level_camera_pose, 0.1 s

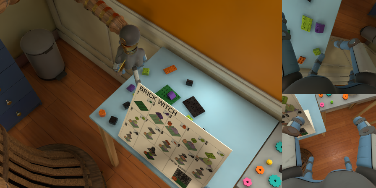R 170 962 93, 45 87 20, -15 29 -94, 195, tips 0 -110 179, 109 0 179, 0 109 179, -109 0 179. L -73 1122 804, -4 99 14, -94 1 -34, 52, tips 0 36 179, 146 0 157, 0 -36 179, -146 0 158. Base. Camera 1198, -2 86 51, 100 2 0
R542740273545587520485529406195t500500500i500500500m500500500r500500500 L482780451496599514406501466052t500500500i500500500m500500500r500500500 B500500500

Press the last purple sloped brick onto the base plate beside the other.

L482781440497600503424500435052m500499500
